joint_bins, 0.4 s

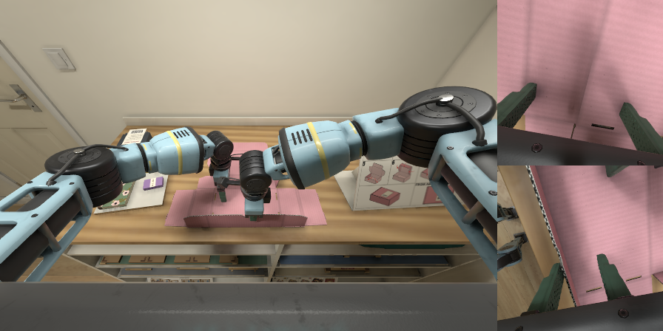R joints 108 11 -116 103 84 -65 3, 400 -14 73, 11 0 -99, 99 0 11, 44. L joints 89 15 -98 67 83 -75 -37, 537 93 15, 0 0 -100, -100 1 0, 110. Torso joints 502. Base. Head 0 46. Camera 112 0 569, 70 0 -72, 0 -100 0

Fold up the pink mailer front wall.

107 120 133 70 152 124 75 101 128 128 128 128 128 128 128 255 128 128 128 128 128 128
